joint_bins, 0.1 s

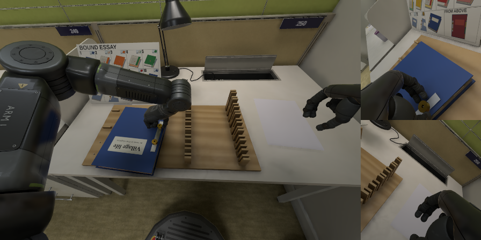R joints 87 69 -49 123 76 -88 40, 466 -281 214, 0 0 -100, 99 17 0, 30, tips 15 25 124, 24 69 125, 7 69 126, -10 40 66, -21 39 59. L joints 115 28 -115 107 84 -104 158, 477 196 63, 0 0 -100, -11 -99 0, 23, tips 15 -29 124, 24 -66 125, 6 -66 125, -10 -40 66, -21 -39 60. Torso joints 173. Base. Head 13 40. Camera 164 17 499, 62 17 -76, 22 -98 -4

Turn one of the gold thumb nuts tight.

127 128 128 128 127 129 128 79 128 128 128 128 128 128 128 128 128 128 128 128 128 128 128 129 126 125 125 132 130 132 50 128 130 128 128 128 128 128 128 128 128 128 128 128 128 128 129 128 128 128 128 128
